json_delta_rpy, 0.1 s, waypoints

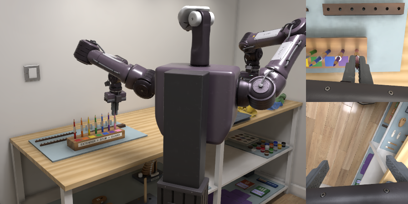R 490 -149 279, 0 0 -100, 0 100 0, 110. L 344 546 148, 8 12 -99, 83 -55 0, 6. Base. Camera -1082 -291 621, 89 38 -24, 39 -92 0

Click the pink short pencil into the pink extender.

{"right": {"position": {"x": -0.1, "y": -0.2, "z": 0.1}, "rotation": {"roll": 0.1, "pitch": -0.1, "yaw": 0.0}}, "left": {"position": {"x": 0.3, "y": -0.2, "z": -12.6}, "rotation": {"roll": 0.6, "pitch": -0.6, "yaw": 0.1}, "grip": 0.00}, "base": {"forward": -0.7, "left": 0.4, "turn_left": 0.0}}
